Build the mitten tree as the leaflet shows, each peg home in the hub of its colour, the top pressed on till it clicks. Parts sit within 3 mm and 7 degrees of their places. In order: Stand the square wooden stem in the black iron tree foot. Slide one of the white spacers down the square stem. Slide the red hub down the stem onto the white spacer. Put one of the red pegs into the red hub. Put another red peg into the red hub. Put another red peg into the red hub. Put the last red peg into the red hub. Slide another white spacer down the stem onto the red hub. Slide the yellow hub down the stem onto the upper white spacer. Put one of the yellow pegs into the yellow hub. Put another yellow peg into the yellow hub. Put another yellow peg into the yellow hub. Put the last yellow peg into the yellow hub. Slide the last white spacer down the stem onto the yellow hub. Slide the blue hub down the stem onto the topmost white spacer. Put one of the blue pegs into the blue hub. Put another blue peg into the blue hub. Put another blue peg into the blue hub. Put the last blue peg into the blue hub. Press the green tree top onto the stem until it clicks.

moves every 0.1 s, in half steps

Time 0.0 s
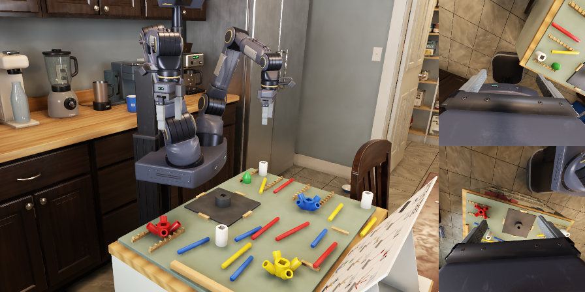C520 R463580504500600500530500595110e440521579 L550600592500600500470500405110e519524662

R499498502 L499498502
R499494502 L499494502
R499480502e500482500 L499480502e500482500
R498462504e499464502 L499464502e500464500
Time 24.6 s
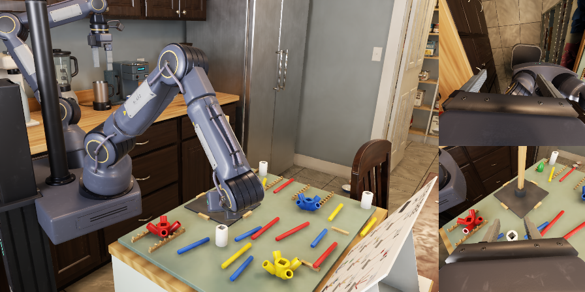C520 R503623450486560579599500517052e478530447 L386551594500600500565500424110e315516571

R492538485496516500500
R498524495497510501500
R500510500
R498502499498502499500
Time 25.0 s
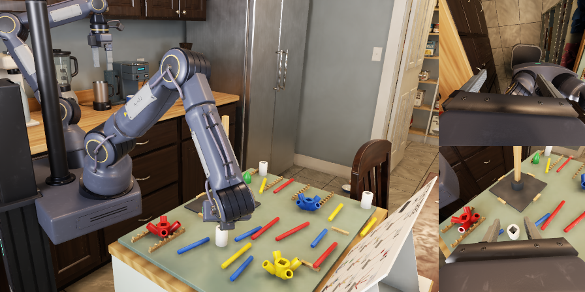C520 R503628449491561579599500511052e480532445 L386551594500600500565500424110e315516571

hold
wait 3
R499498502
R501498503
R500498504
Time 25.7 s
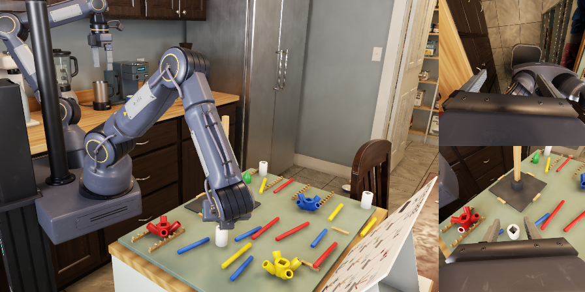C520 R503628449492562578599500510052e479532445 L386551594500600500565500424110e315516571

hold
hold
hold
R500502500
R500506500
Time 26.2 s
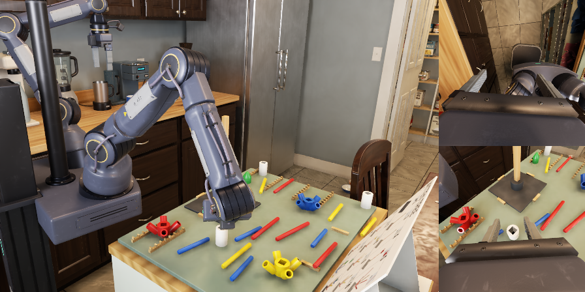C520 R503628449492562578599500511052e479532445 L386551594500600500565500424110e315516571

R499514502500498500500
R497520501
R497526501
R499530502
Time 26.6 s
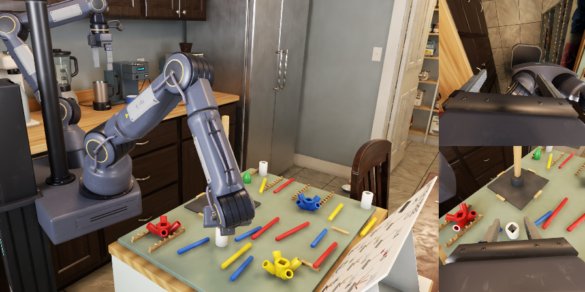C520 R503633450491562578599500511052e482534445 L386551594500600500565500424110e315516571

R499532502
R498530499500498500500
R498524499
R497518501500500500500
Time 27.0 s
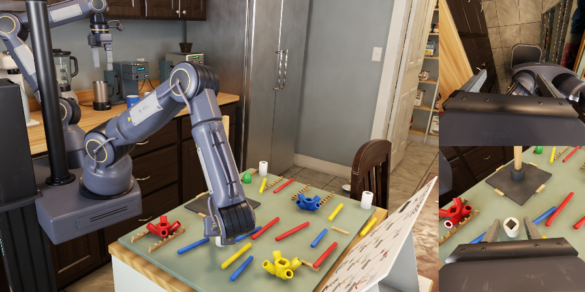C520 R503639450490561578599500512052e485539443 L386551594500600500565500424110e315516571

R497510501
R498506499
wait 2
R497498501500500500460
R497498501500500500460
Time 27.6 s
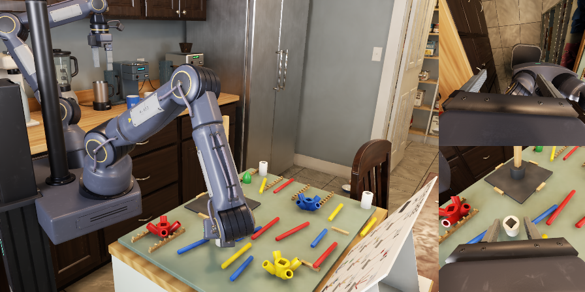C520 R503640450490562578599500512052e485540443 L386551594500600500565500424110e315516571

R499498502500500500460
hold
R497498501500500500460
R498498499500500500465
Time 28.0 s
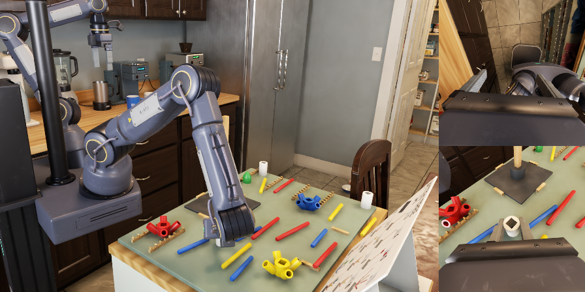C520 R503640450490561578599500512031e485540443 L386551594500600500565500424110e315516571

hold
hold
R497500501
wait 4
R499494502
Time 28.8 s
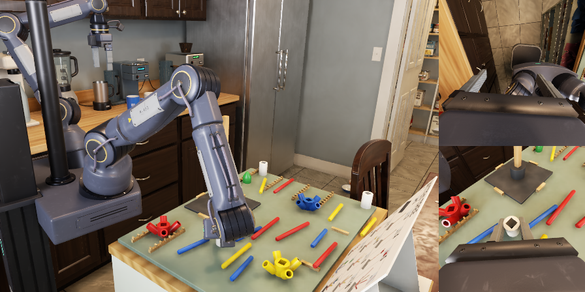C520 R503640450490561578599500512031e485540443 L386551594500600500565500424110e315516571

R499486502
R497474501
R497460501
R497440505
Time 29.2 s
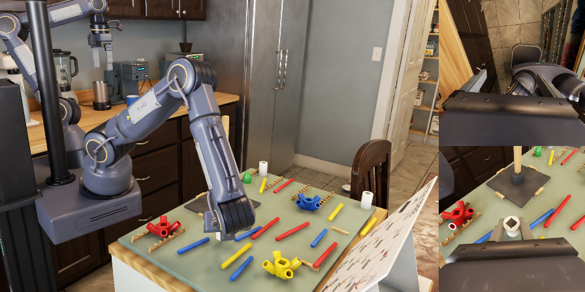C520 R503635450490562578599500512031e483537444 L386551594500600500565500424110e315516571

R498420512
R498402526
R498392538
R498392546
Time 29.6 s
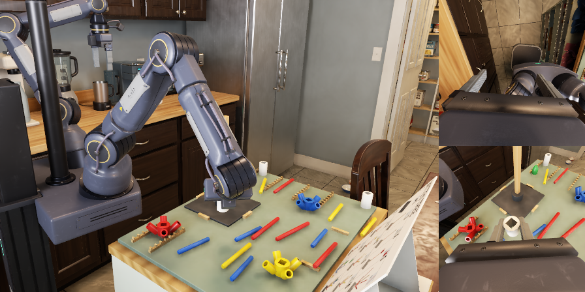C520 R503614456491562578599500512031e473524449 L386551594500600500565500424110e315516571

R499394549
R498396551
R499396554503498499500
R499398554
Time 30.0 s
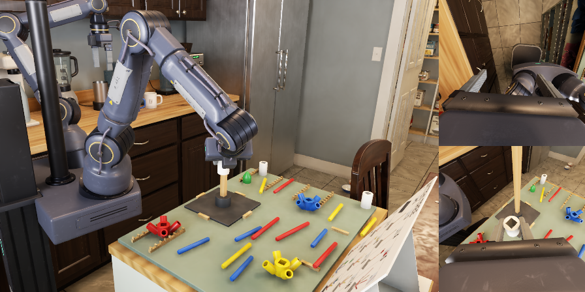C520 R503592467490562578599500512031e457512455 L386551595500600500565500424110e315516571

R499398554
R500396556
R498398555
R498408551
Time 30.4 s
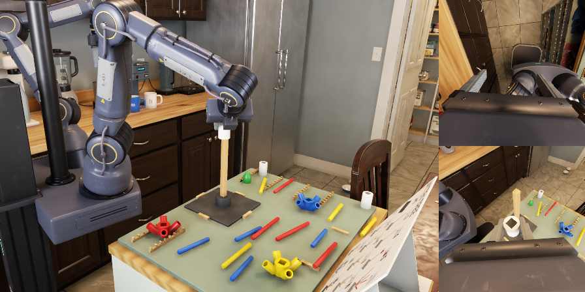C520 R503571478490561578599500513031e442507456 L386551595500600500565500424110e315516571

R499420545
R499444531
R500464518
R500484509
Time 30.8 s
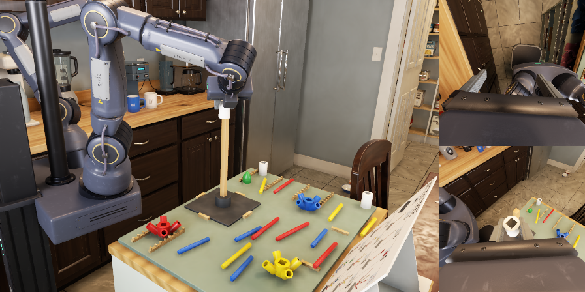C520 R503560484490561579599500513031e435506455 L386551595500600500565500424110e315516571

R501494503500498500500
hold
R498500499500500500500
hold
